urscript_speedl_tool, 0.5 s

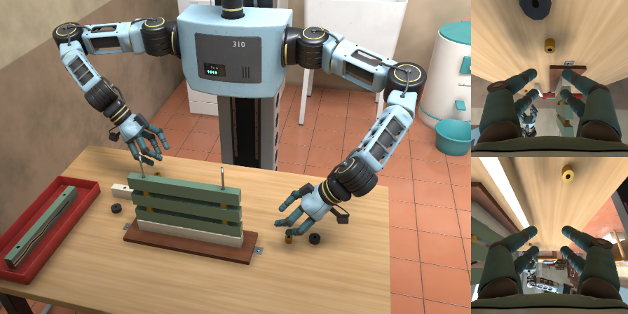R -249 718 989, 60 78 -16, 26 0 97, 35, tips 18 -26 131, 19 26 131, -19 26 131, -19 -26 131. L 99 762 757, -64 74 18, -27 0 -96, 36, tips 19 26 131, 19 -26 131, -19 -26 131, -19 26 131. Base. Camera 839, -2 60 80, 100 4 0

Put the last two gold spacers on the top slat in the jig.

speedl(in_tool([0.056, 0.040, 0.024, 0.00, -0.06, 0.01]), a=5) # right
rq_move(173) # right
set_thumb([0.000, 0.000, 0.000]) # right
set_index([0.000, 0.000, 0.000]) # right
set_middle([0.000, 0.000, 0.000]) # right
set_ring([0.000, 0.000, 0.000]) # right
speedl(in_tool([0.000, 0.000, 0.000, 0.00, 0.00, 0.00]), a=5) # left
rq_move(173) # left
set_thumb([0.000, 0.000, 0.000]) # left
set_index([0.000, 0.000, 0.000]) # left
set_middle([0.000, 0.000, 0.000]) # left
set_ring([0.000, 0.000, 0.000]) # left
set_base([0.000, 0.000, 0.000])
